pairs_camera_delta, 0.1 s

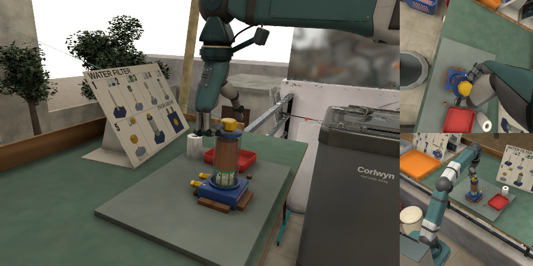R 64 -16 566, 48 67 57, -69 69 -23, 38, tips 15 18 124, 23 69 96, 4 72 101. Base. Camera 351, 4 -95 -32

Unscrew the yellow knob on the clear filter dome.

position x=+1 y=+1 z=-2 rotation rx=-1.0 ry=+26.5 rz=+9.1 grip=+1 thumb thumb_x=+0 thumb_y=+0 thumb_z=+0 index index_x=+0 index_y=+1 index_z=+0 middle middle_x=+0 middle_y=+1 middle_z=+0 | base forward=+0 left=+0 turn_left=+0.0
